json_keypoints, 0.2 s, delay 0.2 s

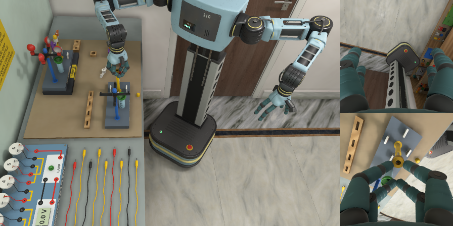R 439 -221 186, 2 0 -100, -91 42 -1, 14, tips 19 -12 131, 19 18 131, -19 6 130, -19 -6 130. L 251 470 194, 0 0 -100, 77 -64 0, 112, tips 19 66 131, 19 -66 131, -19 -66 131, -19 66 131. Base. Camera 1180 408 1139, -56 -26 -79, -51 85 8
{"right": {"points": [437.2, -221.7, 306.3, 454.8, -228.5, 186.6, 423.8, -214.2, 186.1], "thumb": [18.5, -11.9, 130.7], "index": [18.6, 18.4, 131.3], "middle": [-18.6, 6.5, 130.5], "ring": [-18.6, -6.2, 130.5]}, "left": {"points": [251.2, 470.2, 314.0, 301.6, 427.2, 194.2, 200.8, 512.0, 193.9], "thumb": [18.6, 66.1, 131.0], "index": [18.6, -66.1, 131.0], "middle": [-18.6, -66.1, 131.0], "ring": [-18.6, 66.1, 131.0]}, "base": [0.0, 0.0, 0.000]}

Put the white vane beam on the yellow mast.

{"right": {"points": [436.7, -222.0, 301.0, 447.9, -225.6, 181.2, 429.7, -217.3, 180.9], "thumb": [18.5, -8.7, 129.6], "index": [18.6, 13.0, 129.9], "middle": [-18.6, 1.8, 128.5], "ring": [-18.6, -1.4, 128.5]}, "left": {"points": [251.4, 470.3, 313.9, 301.6, 427.4, 194.1, 200.9, 512.2, 193.8]}}
